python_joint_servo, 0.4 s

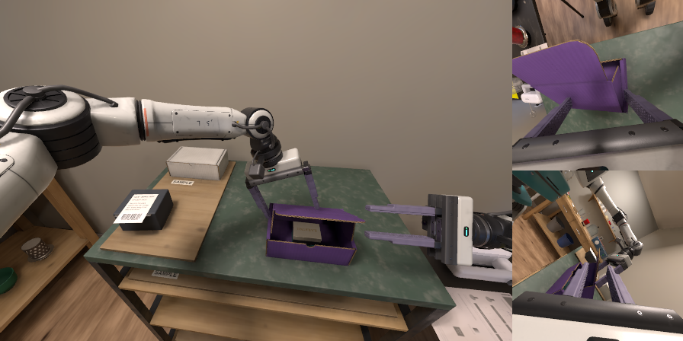R joints 88 64 -114 83 9 74 10, 456 -188 1060, -2 100 -3, 60 3 80, 44. L joints 104 15 -109 74 -59 61 52, 537 -24 991, 3 -38 -93, -3 93 -38, 126. Torso joints 387. Base. Camera 154 13 1374, 81 12 -57, 15 -99 0
right.servo_j([1.533, 1.120, -1.994, 1.448, 0.153, 1.289, 0.180])
right.gripper.move(0.044)
left.servo_j([1.819, 0.262, -1.911, 1.285, -1.029, 1.063, 0.908])
left.gripper.move(0.126)
torso.move(0.387)
base.move(0.000, 0.000, 0.000)

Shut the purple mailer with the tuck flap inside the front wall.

right.servo_j([1.505, 1.076, -1.973, 1.481, 0.185, 1.233, 0.183])
left.servo_j([1.778, 0.277, -1.917, 1.293, -1.036, 1.027, 0.881])
left.gripper.move(0.128)
torso.move(0.386)
